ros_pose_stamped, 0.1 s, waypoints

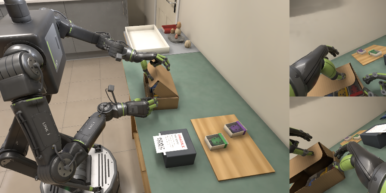R 478 -100 923, 73 63 -26, 68 -69 24, 15, tips 17 32 124, 24 62 125, 6 62 125, -10 40 66, -21 39 60. L 525 -38 1025, 52 -38 -77, -81 6 -58, 74, tips 15 -3 124, 23 -92 126, 6 -91 125, -10 -40 66, -21 -39 60. Base. Camera 323 -775 1516, 14 76 -64, 98 -18 0
right_pose: {position: {x: 0.4777, y: -0.0997, z: 0.9233}, orientation: {x: -0.705, y: -0.367, z: -0.591, w: 0.140}}
right_gripper: {position: 0.0145}
right_thumb: {thumb_x: 0.0165, thumb_y: 0.0325, thumb_z: 0.1243}
right_index: {index_x: 0.0238, index_y: 0.0622, index_z: 0.1252}
right_middle: {middle_x: 0.0062, middle_y: 0.0618, middle_z: 0.1249}
right_ring: {ring_x: -0.0098, ring_y: 0.0402, ring_z: 0.0661}
right_little: {little_x: -0.0210, little_y: 0.0393, little_z: 0.0597}
left_pose: {position: {x: 0.5248, y: -0.0380, z: 1.0245}, orientation: {x: -0.601, y: 0.722, z: -0.331, w: 0.082}}
left_gripper: {position: 0.0737}
left_thumb: {thumb_x: 0.0154, thumb_y: -0.0030, thumb_z: 0.1243}
left_index: {index_x: 0.0235, index_y: -0.0919, index_z: 0.1255}
left_middle: {middle_x: 0.0065, middle_y: -0.0913, middle_z: 0.1250}
left_ring: {ring_x: -0.0100, ring_y: -0.0403, ring_z: 0.0658}
left_little: {little_x: -0.0212, little_y: -0.0390, little_z: 0.0597}
base: {forward: 0.0000, left: 0.0000, turn_left: 0.000}

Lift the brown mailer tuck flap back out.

right_pose: {position: {x: 0.4772, y: -0.0996, z: 0.9209}, orientation: {x: -0.706, y: -0.369, z: -0.588, w: 0.140}}
right_gripper: {position: 0.0208}
right_thumb: {thumb_x: 0.0075, thumb_y: 0.0254, thumb_z: 0.1254}
right_middle: {middle_x: 0.0062, middle_y: 0.0619, middle_z: 0.1249}
right_ring: {ring_x: -0.0098, ring_y: 0.0402, ring_z: 0.0643}
right_little: {little_x: -0.0216, little_y: 0.0392, little_z: 0.0596}
left_pose: {position: {x: 0.5269, y: -0.0376, z: 1.0465}, orientation: {x: -0.599, y: 0.721, z: -0.338, w: 0.090}}
left_gripper: {position: 0.0691}
left_thumb: {thumb_x: 0.0143, thumb_y: -0.0077, thumb_z: 0.1244}
left_index: {index_x: 0.0234, index_y: -0.0921, index_z: 0.1255}
left_middle: {middle_x: 0.0056, middle_y: -0.0904, middle_z: 0.1250}
left_ring: {ring_x: -0.0098, ring_y: -0.0406, ring_z: 0.0661}
left_little: {little_x: -0.0209, little_y: -0.0390, little_z: 0.0597}
base: {forward: 0.0000, left: -0.0003, turn_left: 0.000}
